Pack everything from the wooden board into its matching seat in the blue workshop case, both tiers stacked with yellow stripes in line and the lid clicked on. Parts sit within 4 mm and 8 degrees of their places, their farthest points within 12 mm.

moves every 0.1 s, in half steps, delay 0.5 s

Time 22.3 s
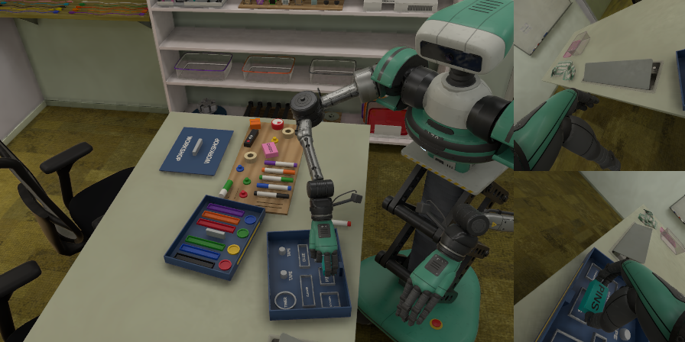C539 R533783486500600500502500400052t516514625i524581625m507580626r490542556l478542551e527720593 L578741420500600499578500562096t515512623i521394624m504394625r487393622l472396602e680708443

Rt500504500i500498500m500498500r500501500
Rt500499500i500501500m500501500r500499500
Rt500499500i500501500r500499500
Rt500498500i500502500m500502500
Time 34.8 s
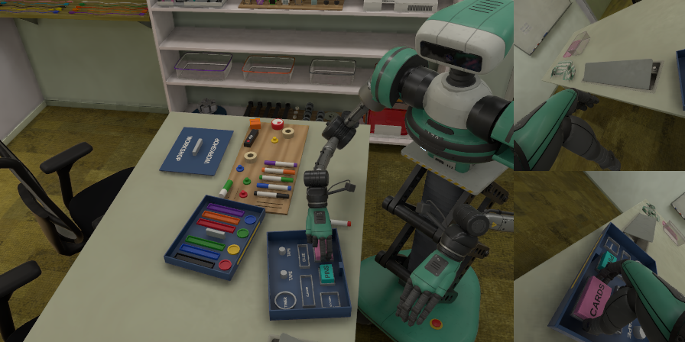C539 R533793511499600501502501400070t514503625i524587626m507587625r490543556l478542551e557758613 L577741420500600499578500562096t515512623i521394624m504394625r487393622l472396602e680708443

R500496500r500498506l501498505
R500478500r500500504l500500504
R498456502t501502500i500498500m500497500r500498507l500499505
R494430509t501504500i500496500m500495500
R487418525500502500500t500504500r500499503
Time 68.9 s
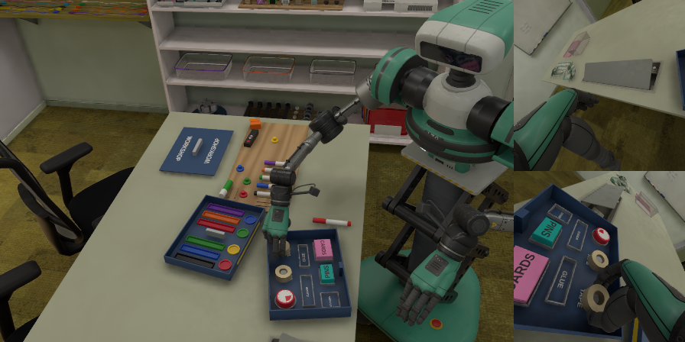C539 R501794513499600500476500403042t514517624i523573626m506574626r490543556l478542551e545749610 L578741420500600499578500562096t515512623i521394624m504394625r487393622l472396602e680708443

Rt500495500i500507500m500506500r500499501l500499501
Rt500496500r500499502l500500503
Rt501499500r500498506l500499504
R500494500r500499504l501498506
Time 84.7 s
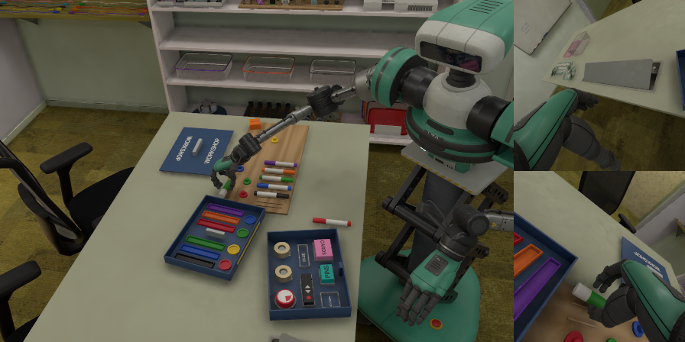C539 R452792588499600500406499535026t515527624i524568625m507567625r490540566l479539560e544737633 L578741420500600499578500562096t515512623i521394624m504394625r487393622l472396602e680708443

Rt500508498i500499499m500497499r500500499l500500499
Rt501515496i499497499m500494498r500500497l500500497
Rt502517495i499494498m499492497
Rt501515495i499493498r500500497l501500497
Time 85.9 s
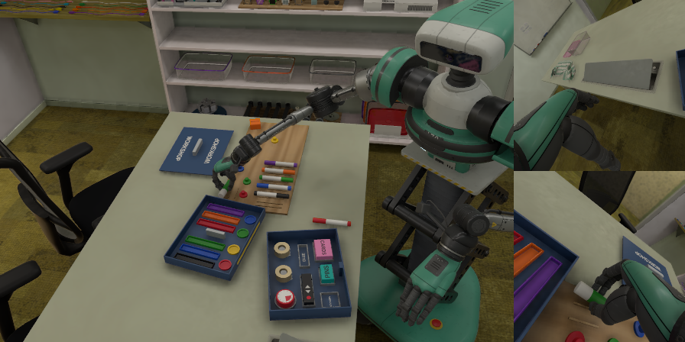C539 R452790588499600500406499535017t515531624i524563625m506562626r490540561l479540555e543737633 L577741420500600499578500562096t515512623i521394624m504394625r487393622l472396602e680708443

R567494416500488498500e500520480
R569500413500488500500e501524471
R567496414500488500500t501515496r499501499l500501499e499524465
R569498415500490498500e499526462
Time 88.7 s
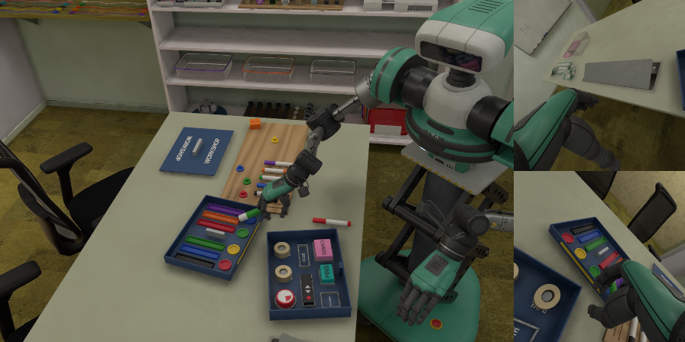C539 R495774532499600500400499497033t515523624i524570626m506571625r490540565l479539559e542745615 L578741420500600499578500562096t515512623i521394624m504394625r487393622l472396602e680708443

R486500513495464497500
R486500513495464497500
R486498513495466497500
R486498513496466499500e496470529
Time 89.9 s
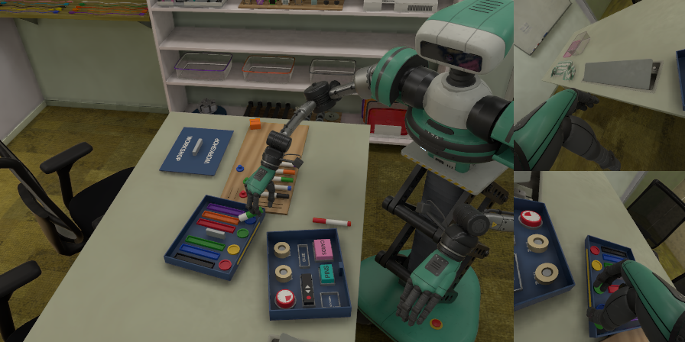C539 R487774539506600493429499429036t515521624i523572626m506572625r490540566l479539560e541732635 L578741420500600499578500562096t515512623i521394624m504394625r487393622l472396602e680708443

R486500511499464496500
R486498511499464496500
R486500511499464496500
R486500511499466496500
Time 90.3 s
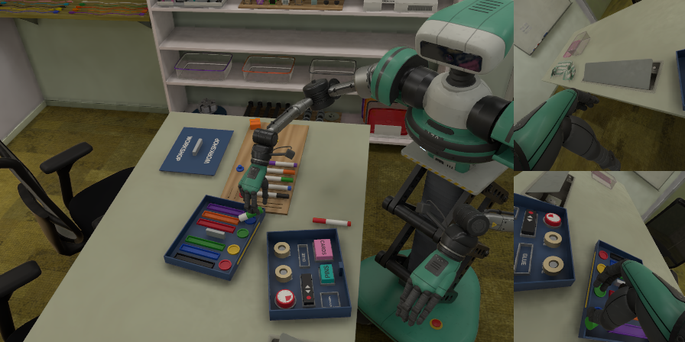C539 R484774541510599494449499414036t515521624i523572626m506572625r490540566l479539560e540731634 L578741420500600499578500562096t515512623i521394624m504394625r487393622l472396602e680708443

R486500511500466498500
R486500511500464498500
R488500511499464496500
R486498511501466496500
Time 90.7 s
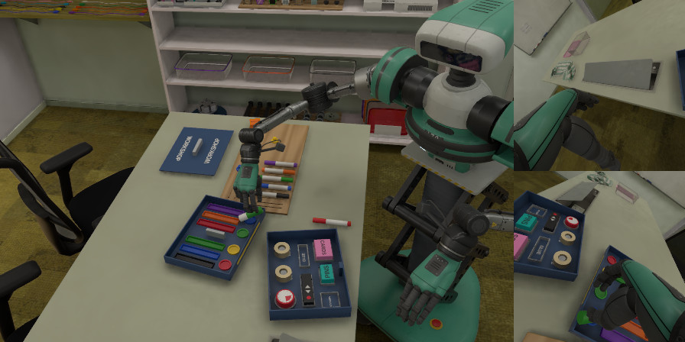C539 R481774544514599496473500404036t515521624i523572626m506572625r490540566l479539560e537732628 L578741420500600499578500562096t515512623i521394624m504394625r487393622l472396602e680708443

R484498513502470498500
R488498511502480498500
hold
R498500502500498500500
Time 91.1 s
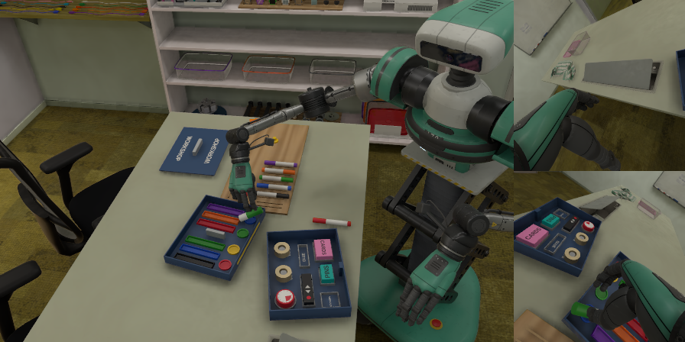C539 R478774546517599499498500400036t515521624i523572626m506572625r490540566l479539560e534731619 L578741420500600499578500562096t515512623i521394624m504394625r487393622l472396602e680708443

hold
hold
R500516500500500502500
R498536498
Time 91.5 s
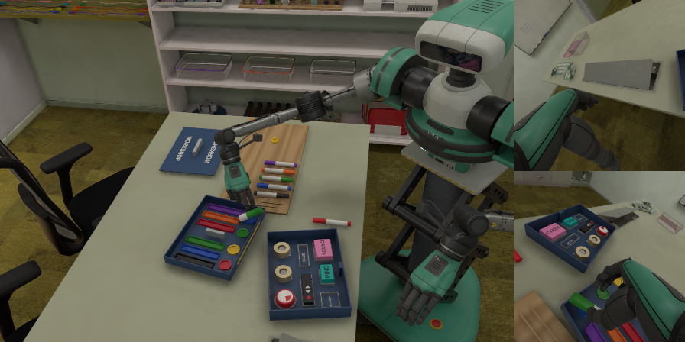C539 R476774549520598503516500401036t515521624i523572626m506572625r490540566l479539560e531729612 L577741420500600499578500562096t515512623i521394624m504394625r487393622l472396602e680708443

R498552498500498502500
R500556500498498502500t500503500i500496500m500498500
R500548502t500505500i500494500m500495500
R500532500t500505500i500493499
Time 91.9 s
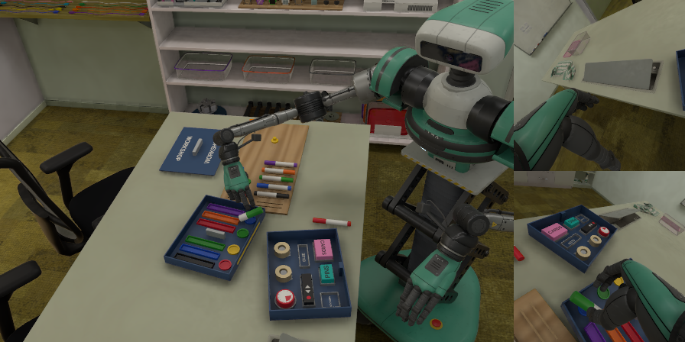C539 R476774549519598503516500401036t515521624i523572626m506572625r490540566l479539560e531729612 L578741420500600499578500562096t515512623i521394624m504394625r487393622l472396602e680708443

R500514500500500502500t500505500i500493499m500495500
Rt500504500i500494500m500495500
Rt500504500m500495500
Rt500499500i500501500m500495500
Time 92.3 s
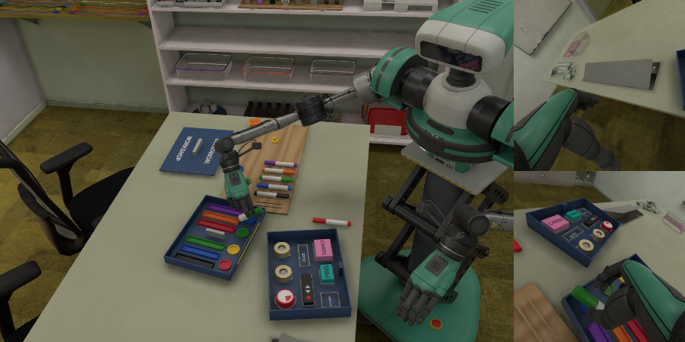C539 R475786549518598502517499401031t515524624i523568626m506570625r490540566l479539560e532732609 L577741420500600499578500562096t515512623i521394624m504394625r487393622l472396602e680708443

Rm500495500
Rm500498500
Rt500508498i500495499m500499499r500500499
Rt501514497i499492499m500498499r500500497l500500497
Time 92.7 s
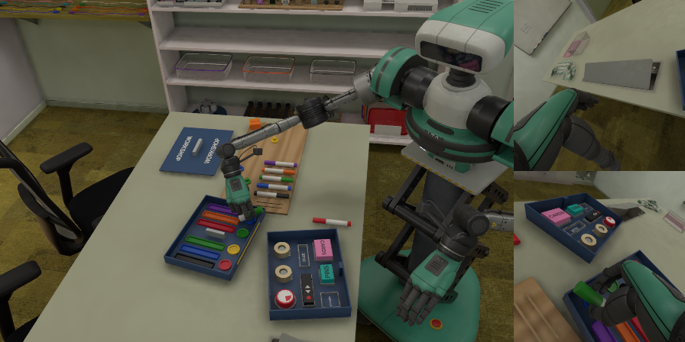C539 R475788549517598503517500401021t515528624i524563626m506564625r490540566l479539560e532733609 L578741420500600499578500562096t515512623i521394624m504394625r487393622l472396602e680708443

Rt501517496i499491498m500495497
Rm500494497r500500497l501500497
R500498500i499491497m499493497r500500497l501501498
R500484500l501501498
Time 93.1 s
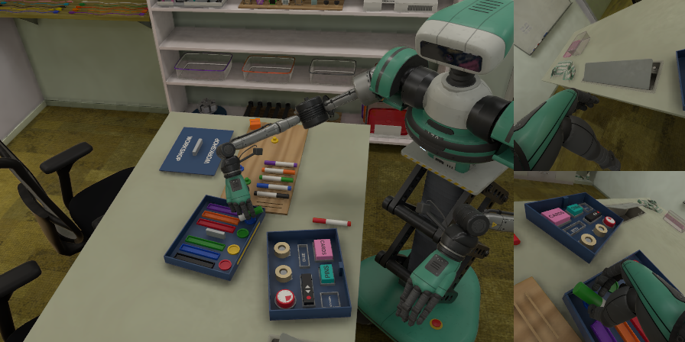C539 R475788549517598503517500401020t515527624i524563625m506561625r490540566l479539560e532733609 L578741420500600499578500562096t515512623i521394624m504394625r487393622l472396602e680708443

R502466500500502500500r500500497l500500498
R505456495500512502500m500495498l500500498
R510456490501520504500r500501497l500500498
R517466484499528506500
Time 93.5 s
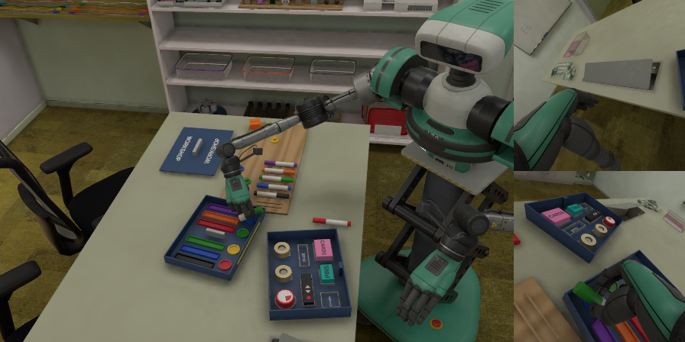C539 R475787549517598503517500401016t515530624i524561626m506561625r490540562l479540556e532733609 L578741420500600499578500562096t515512623i521394624m504394625r487393622l472396602e680708443

R526478479499532506500r500501498l500501498e517502558
R532488473499534506500
R531492472499532506500
R531496472499532506500t502514496r500501499l500501499
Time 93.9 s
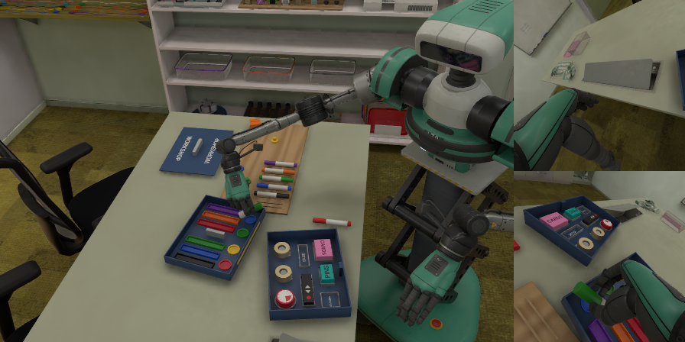C539 R476781548516599502512500401016t515530624i524561626m506560625r490540560l479540554e533732614 L577741420500600499578500562096t515512623i521394624m504394625r487393622l472396602e680708443

R531496472501532506500
R531498472501532504500
R531498472501534506500r499501499
R531500470501534506500
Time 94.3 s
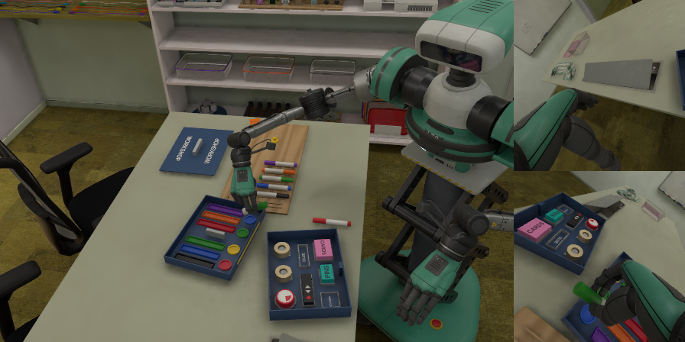C539 R481777543511599499489500401016t515530624i524561626m506560625r490541557l478541552e537733625 L578741420500600499578500562096t515512623i521394624m504394625r487393622l472396602e680708443

R533498469501532506500
R533498469503532506500
R533500469503532506500
R531500470503534506500
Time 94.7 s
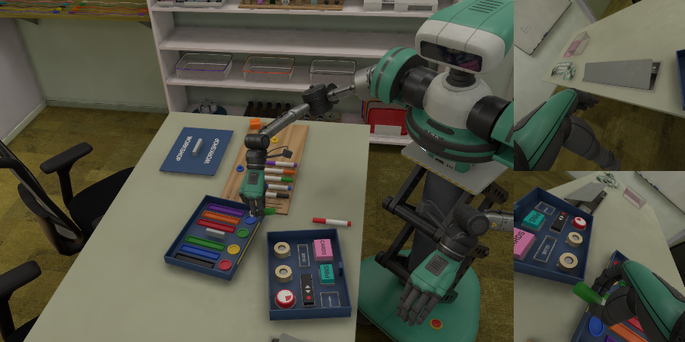C539 R488777536506600498464500407016t515530624i524561626m506560625r490542556l478542551e539733630 L578741420500600499578500562096t515512623i521394624m504394625r487393622l472396602e680708443

R531500472505534503500
R531498470505532503500
R529498470505532505500
R531500470505532505500
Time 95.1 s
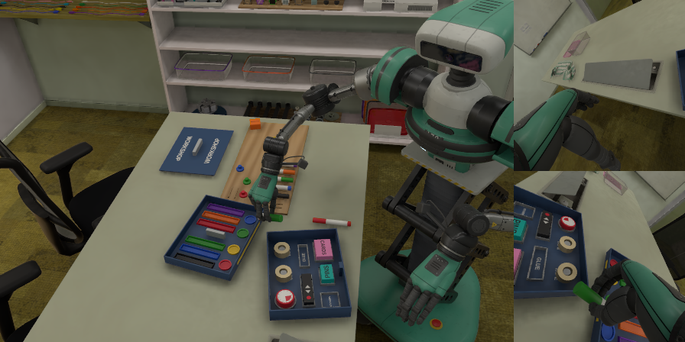C539 R494776530501600498443499418016t515530624i524561626m506560625r490542556l478542551e540736629 L578741420500600499578500562096t515512623i521394624m504394625r487393622l472396602e680708443

R531498470505534505500
R531498470507534503500
R531500470507532503500
R531500470507532503500e502514436
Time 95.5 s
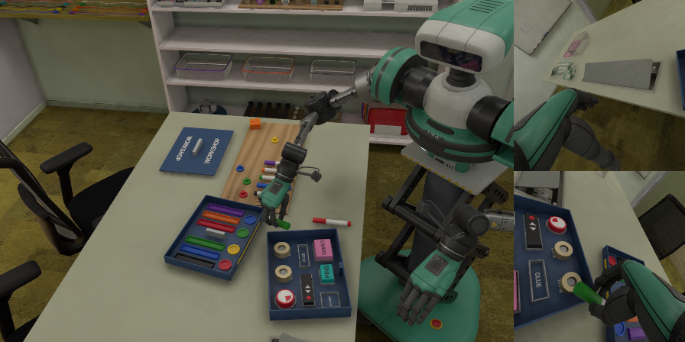C539 R500777525499600501427500431016t515530624i524561626m506560625r490542556l478542551e541741622 L578741420500600499578500562096t515512623i521394624m504394625r487393622l472396602e680708443

R531500470507532503500t503514496i498490497m500496499r500501500
R529502470507532503500
R529504470507532503500
R529510472508532500500
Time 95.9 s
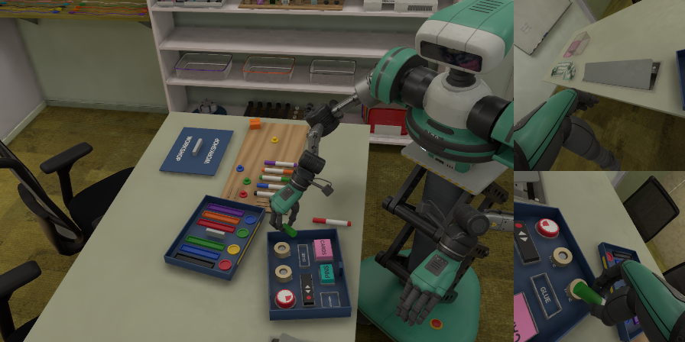C539 R506776519497600505413500451016t515530624i524561626m506560625r490542556l478542551e543747610 L578741420500600499578500562096t515512623i521394624m504394625r487393622l472396602e680708443

R527514472506532501500
R520522480506528501500
R514524487506524501500
R505516495504514501500
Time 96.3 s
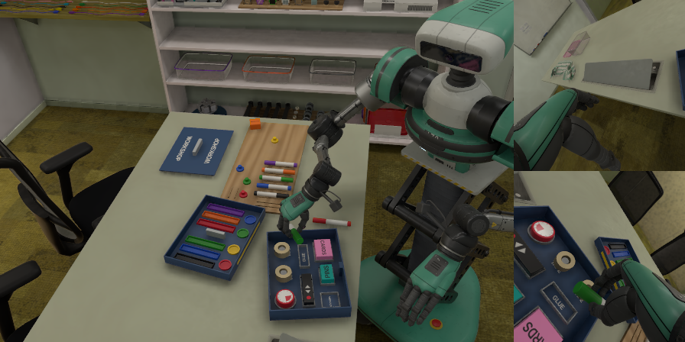C539 R512777513497599510404500472016t515530624i524561626m506560625r490543556l478542551e544749596 L578741420500600499578500562096t515512623i521394624m504394625r487393622l472396602e680708443

R502506498
hold
hold
R498516500
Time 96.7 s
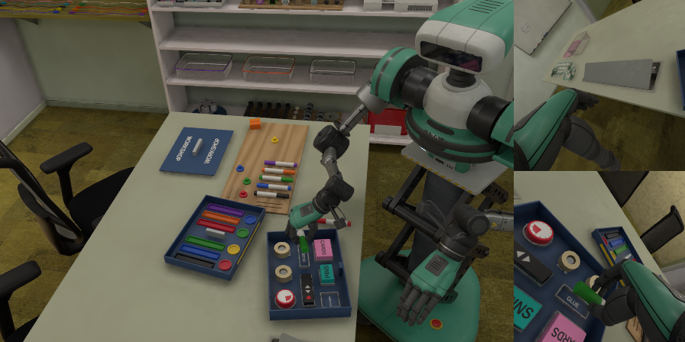C539 R517781508499599515400500494016t516530624i524561626m506560625r490543556l478542551e548751585 L578741420500600499578500562096t515512623i521394624m504394625r487393622l472396602e680708443

R496534501
R498542500
R500538500
R500532500
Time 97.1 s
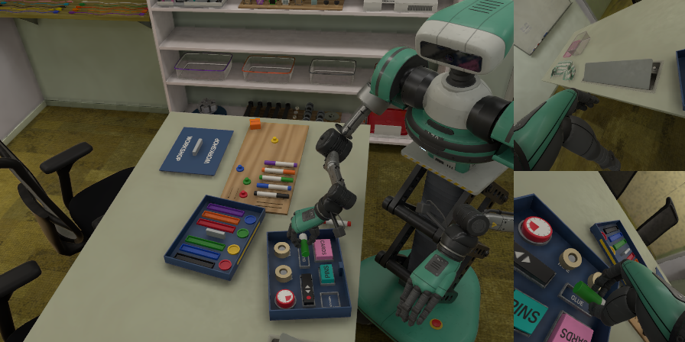C539 R517782507499599516400499498016t516530624i524561626m506560625r490543556l478542551e549751584 L578741420500600499578500562096t515512623i521394624m504394625r487393622l472396602e680708443

R500524500t501511497i499492497m500497499
Rt500504499i500497499m500499499
Rt500499500i500501500m500501500
Rt500499500i500502500m500502500
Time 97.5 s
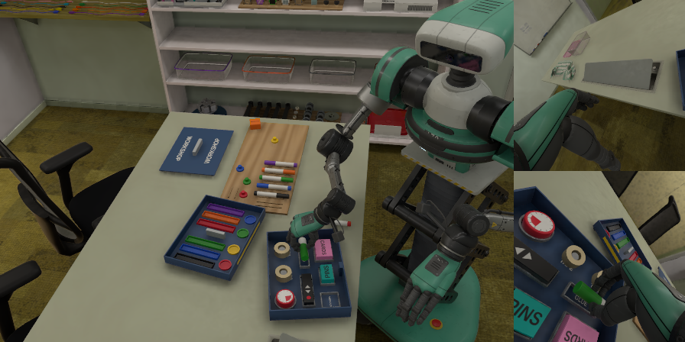C539 R517789507499599517400499498016t516530624i524561626m506560625r490543556l478542551e550753585 L578741420500600499578500562096t515512623i521394624m504394625r487393622l472396602e680708443

Rt500498500i500502500m500502500
Rt500498500i500503500m500503500
Rt500495500i500507500m500507500r500499502l500499502
Rt500498500i500505500r500497504
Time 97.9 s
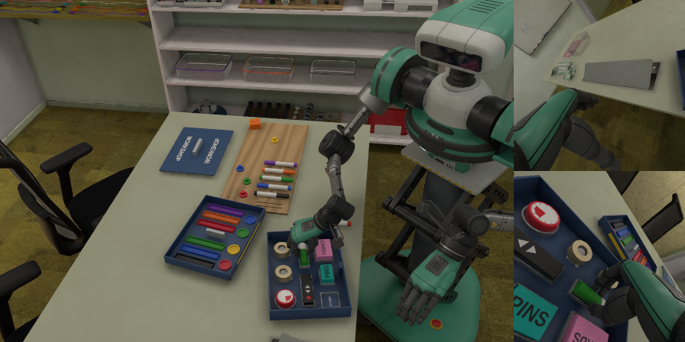C539 R517793507499599517400499498017t515529624i524561626m506560625r490543556l478542551e551753585 L578741420500600499578500562096t515512623i521394624m504394625r487393622l472396602e680708443

Rr500498506l501498506
R500496500r500499504l501499503
R500478500l501498504
R500456502500502500500t500498500i499503500m500502500r500500502l501499503
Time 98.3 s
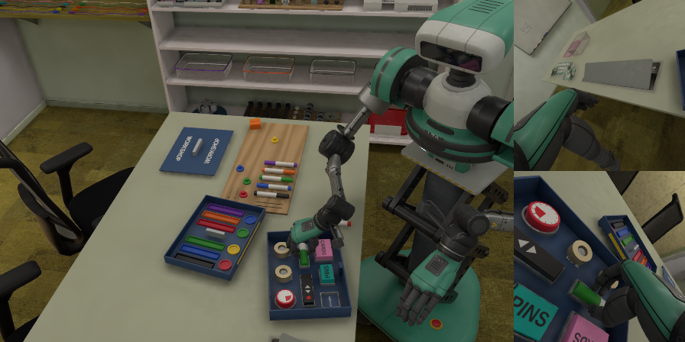C539 R517793507499599517400499498022t515527624i524564626m506563625r490543556l478542551e551753585 L578741420500600499578500562096t515512623i521394624m504394625r487393622l472396602e680708443

R497430515498508500500t500492500i499508500m500508500e480484502
R492418530498514500500t500487500i500513500m500513500r500500502l500500502
R488438553498518498500t500488500i500511500m500512500r500500502
R484464566498518498500r500500502e448458555
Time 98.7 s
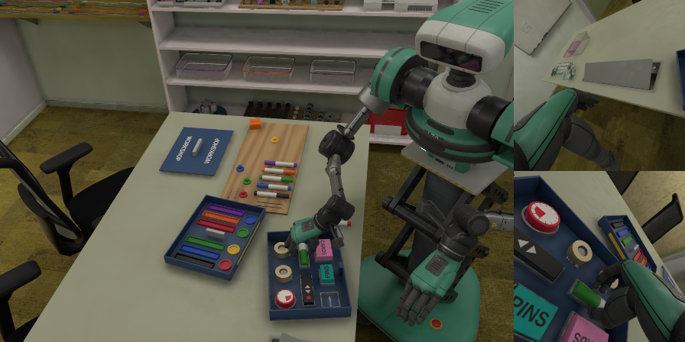C539 R517792507499599517400499498028t515525624i524568626m506568625r490541562l478540556e551753585 L578741420500600499578500562096t515512623i521394624m504394625r487393622l472396602e680708443

R482484583500520500500e420422579
R475492601500524500500e430420593
R475500615498526498500e464448599
R476500617498528498500e487468600
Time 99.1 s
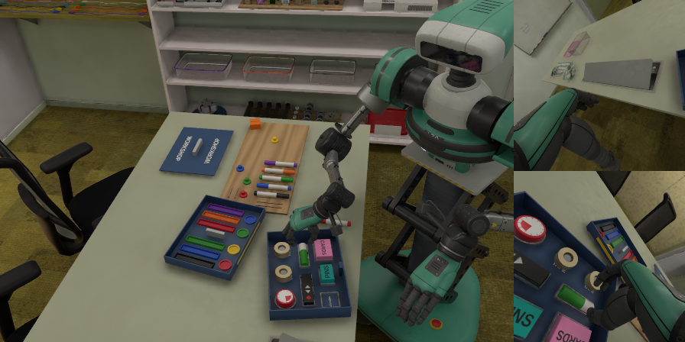C539 R515777513500599515400499506051t515514624i524580626m506580625r490540565l479539559e547751587 L578741420500600499578500562096t515512623i521394624m504394625r487393622l472396602e680708443

R476500617498528498500e501474598
R476500617498528498500e509472596
R476500617500528500500e512464595
R475500615500528500500
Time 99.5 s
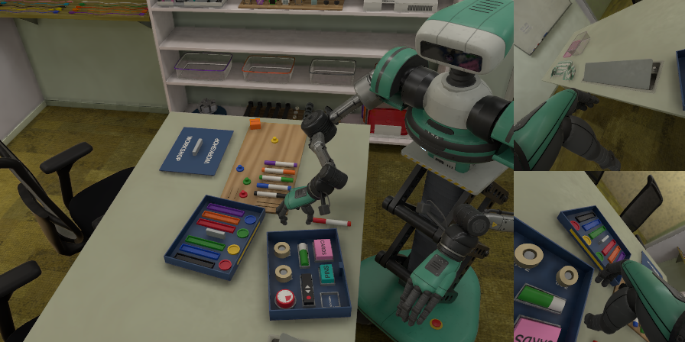C539 R512775529501599513402499519057t515511624i524582626m506583625r490540566l478539559e535737606 L577741420500600499578500562096t515512623i521394624m504394625r487393622l472396602e680708443

R475500613498526500500
R475500615498526502500
R475500615498526502500
R475500615498528500500
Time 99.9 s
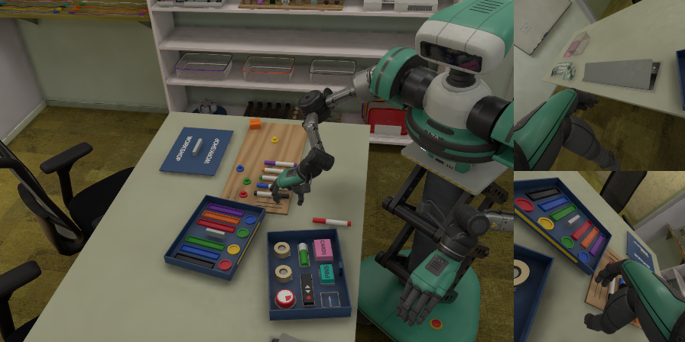C539 R507775553504599510408500538057t515511624i524582626m506583625r490540566l478539559e536731626 L578741420500600499578500562096t515512623i521394624m504394625r487393622l472396602e680708443

R475498615498528500500
R475498615498528502500
R475498615498526502500
R475498615500526502500
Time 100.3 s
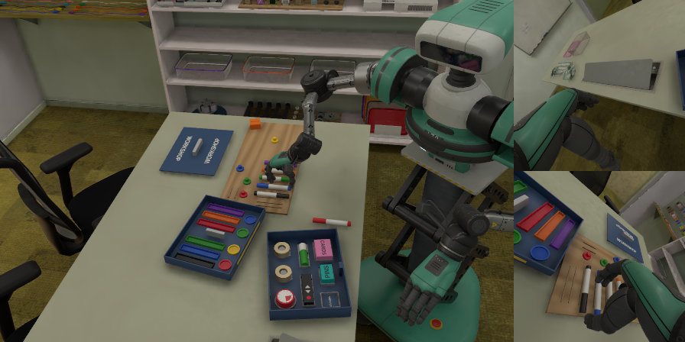C539 R501775580504600507418500557057t515511624i524582626m506583625r490540566l478539559e541718644 L578741420500600499578500562096t515512623i521394624m504394625r487393622l472396602e680708443

R475498615500526502500e530422517
R475498615498528502500
R475498615498528502500
R477498614500526502500
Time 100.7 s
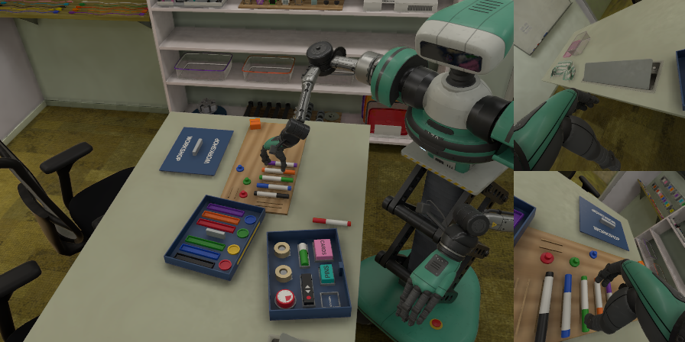C539 R496775603505600504431500572057t515511624i524582626m506583625r490540566l478539559e547696654 L578741420500600499578500562096t515512623i521394624m504394625r487393622l472396602e680708443

R477500614500526502500
R477500614498526502500
R475498615499526504500
R475498615501526504500
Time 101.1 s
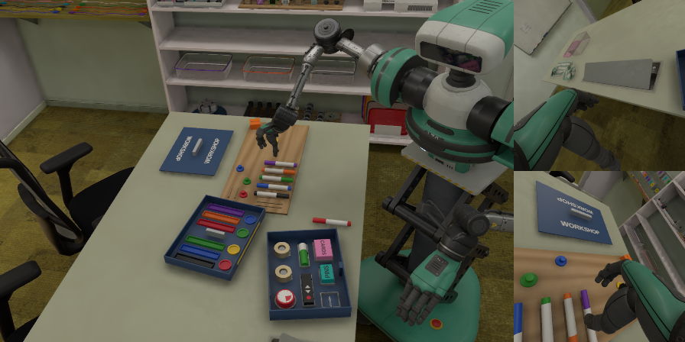C539 R492775624504600503444500583057t515511624i524582626m506583625r490540566l478539559e553682657 L578741420500600499578500562096t515512623i521394624m504394625r487393622l472396602e680709443

R477498612501528504500
R477500612500528502500
R477500612500526502500
R478502608501524504500
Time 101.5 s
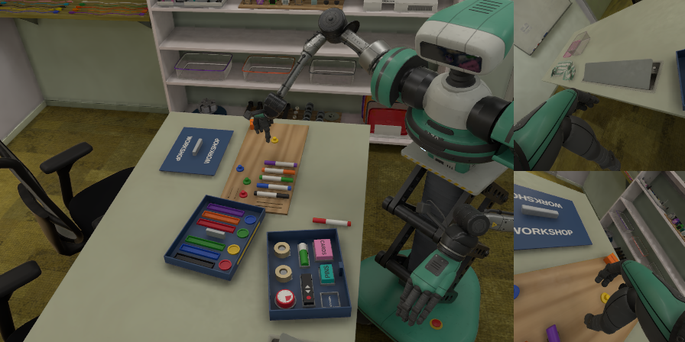C539 R486775651502600500463500593057t515511624i524582626m506583625r490540566l478539559e556676658 L578741420500600499578500562096t515512623i521394624m504394625r487393622l472396602e680709443

R480508596503522504500
R487516568502516502500
R493520538502510502500
R497514515
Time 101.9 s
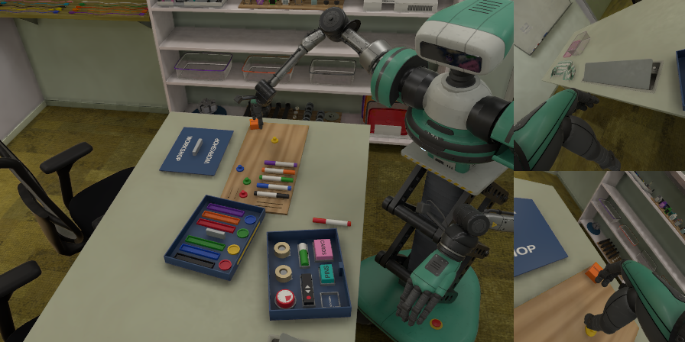C539 R482775674501600500482500598057t515511624i524582626m506583625r490540566l478539559e555678658 L578741420500600499578500562096t515512623i521394624m504394625r487393622l472396602e680709443

hold
R502498500500500500500
hold
hold
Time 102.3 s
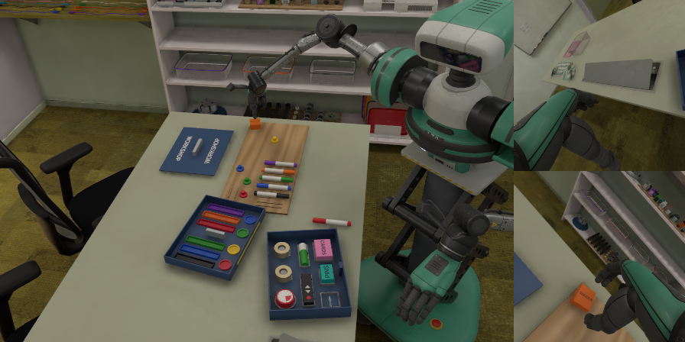C539 R478778689499600500494500600057t515511624i524582626m506583625r490540566l478539559e553684658 L578741420500600499578500562096t515512623i521394624m504394625r487393622l472396602e680709443

R500518502
R501536504
R503552504
R500556502500502498500t500504500i500498500m500498500
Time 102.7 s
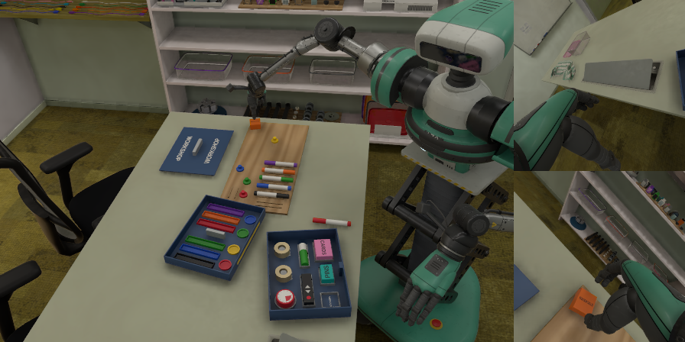C539 R479779690499600500494499600057t515511624i524582626m506583625r490540566l478539559e553685658 L578741420500600499578500562096t515512623i521394624m504394625r487393622l472396602e680709443

R500548500t500506500i500496500m500495500
R500532500500500500500i500496500
R502514502t500505500i500495500m500495500
Rt500504500i500495500m500495500
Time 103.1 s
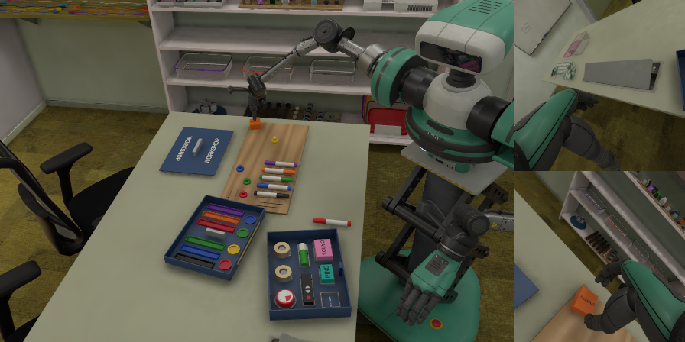C539 R479783690499600500494500600057t515511624i524582626m506583625r490540566l478539559e551689657 L578741420500600499578500562096t515512623i521394624m504394625r487393622l472396602e680709443

Rt500504500i500494500
Rt500499500i500494500m500495500
Rt500503500i500498500m500499500
Rt501510498i500497499m500498499r500500498l500501498
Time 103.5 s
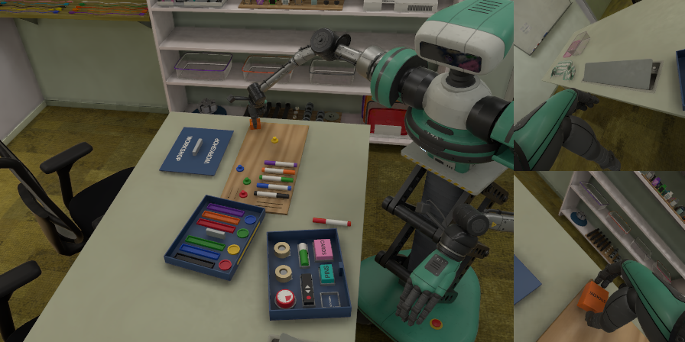C539 R478792690500600500495500600048t515516624i523579626m506578625r490540566l478539559e549695657 L577741420500600499578500562096t515512623i521394624m504394625r487393622l472396602e680709443

Rt501517497i499496499m500496499r500500497l501500497
Ri499494498l501501497
Ri499491498m499492498r500500497l501501498
Rr500500497l501501498
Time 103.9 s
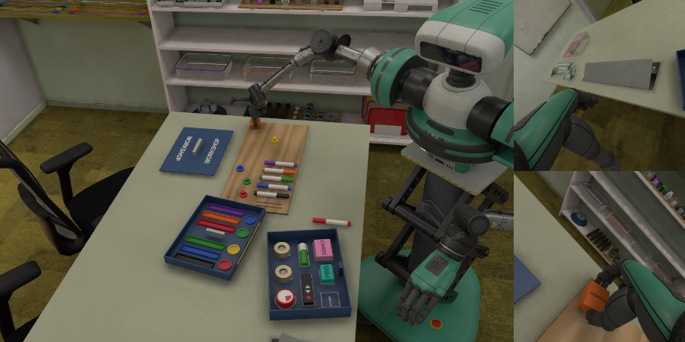C539 R479792691500600500495500600043t515516625i524573626m506574625r490540566l478539559e549694657 L578741420500600499578500562096t515512623i521394624m504394625r487393622l472396602e680709443

R500496500t501514498l500500498
R500482500r500500497l500500498
R499460496500498500500
R501434484500494500500r500501497l500501498
